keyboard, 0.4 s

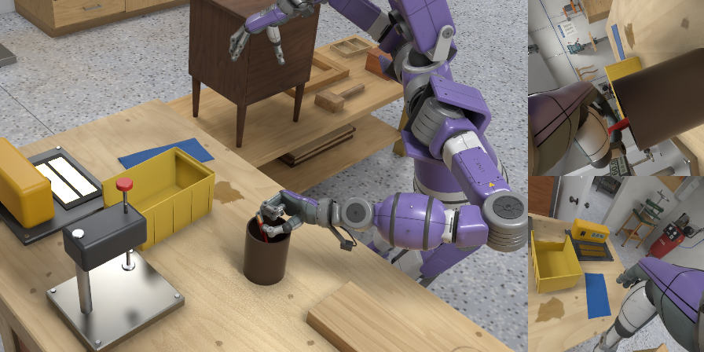R 50 725 1450, 0 100 0, -100 0 3, 96, tips 15 -12 123, 21 106 124, 4 106 125, -13 107 122. L 69 927 1055, -88 30 -36, 38 0 -93, 3, tips 18 -33 106, 19 -58 108, 6 -45 63, -11 -43 56. Camera 1977, 5 60 80, 100 -9 0

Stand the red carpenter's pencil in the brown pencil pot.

L> f1 x3
